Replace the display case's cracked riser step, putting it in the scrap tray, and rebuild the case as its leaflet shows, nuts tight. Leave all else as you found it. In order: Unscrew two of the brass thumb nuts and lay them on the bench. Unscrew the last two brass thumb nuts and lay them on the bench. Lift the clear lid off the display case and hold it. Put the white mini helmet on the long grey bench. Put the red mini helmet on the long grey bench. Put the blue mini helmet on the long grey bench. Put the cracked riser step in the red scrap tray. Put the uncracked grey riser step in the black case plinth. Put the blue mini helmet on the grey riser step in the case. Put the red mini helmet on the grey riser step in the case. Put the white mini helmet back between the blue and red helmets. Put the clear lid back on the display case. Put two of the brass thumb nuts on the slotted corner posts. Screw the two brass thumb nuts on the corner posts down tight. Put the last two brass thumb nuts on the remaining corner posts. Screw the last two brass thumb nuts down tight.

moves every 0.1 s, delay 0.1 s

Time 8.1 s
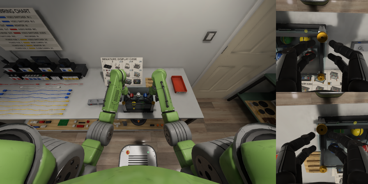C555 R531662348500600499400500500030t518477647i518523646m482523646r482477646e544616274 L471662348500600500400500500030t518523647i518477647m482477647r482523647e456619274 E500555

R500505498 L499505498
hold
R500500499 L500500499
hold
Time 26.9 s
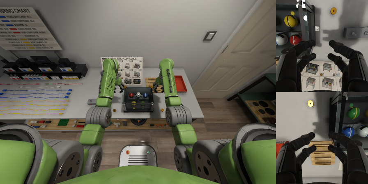C555 R541654373501600499400501500030t518477647i518523647m482523647r482478646e545603300 L461654372499600499400499500030t519523646i518477647m482478646r482523647e456605300 E500555

R475502535 L525502536
R482508523 L517508524
R491516511 L509517511
R496522504 L504522503
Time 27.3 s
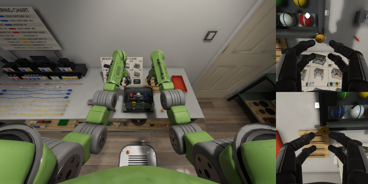C555 R531656386501600498400501500030t518477647i518523647m482523647r482478646e541598310 L470656386499600499400499500030t519523646i518477647m482478646r482523647e460601310 E500555

R499520500 L501520499
R500513499 L500513499
R501506499
L499502499
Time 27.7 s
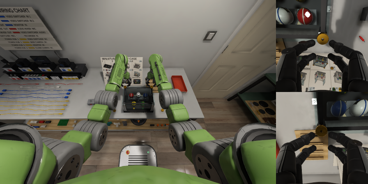C555 R531663387500600499400500500030t518477647i518523647m482523647r482478646e541601311 L471663387499600500400499500030t519523646i518477647m482478646r482523647e460604311 E500555

hold
hold
hold
hold
L500499498
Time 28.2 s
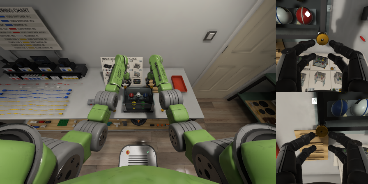C555 R531663387500600500400500500030t518477647i518523647m482523647r482478646e541601310 L471663387500600500400500500030t519523646i518477647m482478646r482523647e460604311 E500555

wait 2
R507499502 L507498502
R513499503 L513498502
R512500487 L512499487
R507500467 L507500467
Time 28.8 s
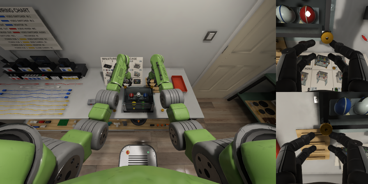C555 R534663387500600500400500501034t518477647i518527647m482523647r482478646e542602309 L474663387499600500400499500035t518527647i518477647m482478646r482523647e462604309 E500555

R504500452500499500500e504527461 L505500452t501495499
R501498451i500490498 L502498450t501491498
R488499467i500496499 L488498467499499499500t500496499
R476501489i500499500m500491498 L475500488t500499500r500490498
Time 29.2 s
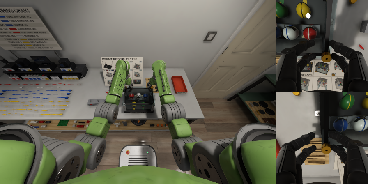C555 R533664372500600501400500500029t518477647i518522646m482525647r482477646e543612295 L473664372500600501400500500029t519522646i518477647m482478646r482526647e460614296 E500555

R477500518m500497499 L477500517t500501500r500497499e491489519
R487502538 L486503537
R494501547m500501500 L494501547
R499500544r500510498 L499501545
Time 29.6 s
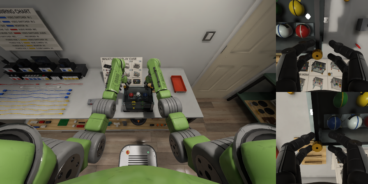C555 R527664383501600499400501500033t519474647i518523647m482522646r482474647e538604308 L467664383501600499400501500034t519523646i518473647m482474647r482523646e457607308 E500555

R513497527r500504499 L513498527
R524497506t499509498r500501500 L525498506i500509498m500501500
R523498480t500503499 L523498479
R513497461 L513496461i500501500
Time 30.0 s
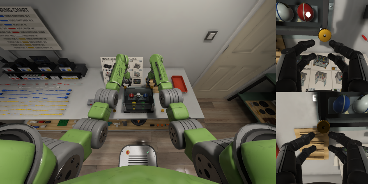C555 R534664386500600500400500500031t518478646i518524647m482523646r482477646e543603308 L474663386500600500400500500032t518525647i518477646m482477646r482523646e462604308 E500555

R506498451t500499500 L505498450t500498500
R501499452i500491498 L501498452t501491499
R487501470i500497499 L488500469t500497499
R475501491m500491498e495501497 L476500491t500499500r500491499e489498495
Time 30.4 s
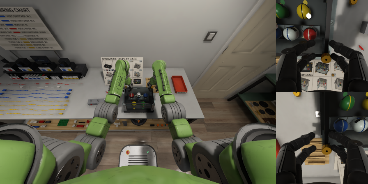C555 R533663372500600501400500500030t518477646i518523646m482526647r482477646e543611295 L473663372500600501400500500029t519522646i518477646m482477646r482525647e460613296 E500555

R477501518m500497500 L477501518t500501500r500497500
R487502537 L486503536r500499500
R494501546 L494501546r500501500
R499500544r500510498 L499501544m500509499
